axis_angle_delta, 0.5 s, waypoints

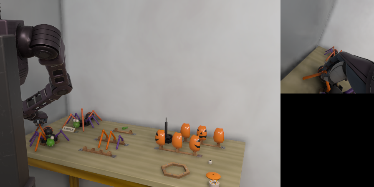R 554 44 83, 39 14 -91, 81 -52 27, 5, tips 13 29 105, 20 47 105, 5 45 105, -8 36 47, -18 35 43. Base. Camera -887 -440 611, 97 -4 -24, -4 -100 0

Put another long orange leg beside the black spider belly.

position: 0.0 -0.2 -0.4; rotation: -0.96 0.29 -0.02 0.4; gripper: 0.0; thumb: -0.1 0.7 -0.2; index: -0.1 -0.2 0.0; middle: 0.0 -0.5 -0.2; ring: 0.1 -0.1 0.1; little: 0.1 -0.1 0.1
base: 0.0 0.0 0.0
